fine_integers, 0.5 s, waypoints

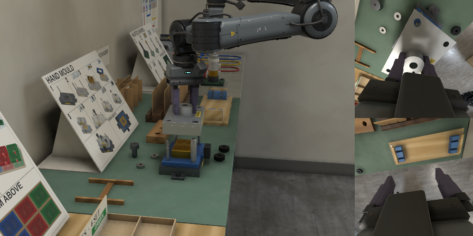R 250 -201 284, 0 0 -100, 0 -100 0, 94. L 300 274 168, 0 0 -100, -92 -40 0, 41. Base. Camera 148 1473 536, 13 -94 -31, -99 -14 1
24968,-20093,28380,31401,-1,-9,9400,29957,27384,16772,-26306,17156,-66,4055,0,0,0

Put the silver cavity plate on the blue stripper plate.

25025,-19840,28394,31416,-6,-2,9400,30129,26196,16172,-26003,17613,-67,3054,14,-12,8
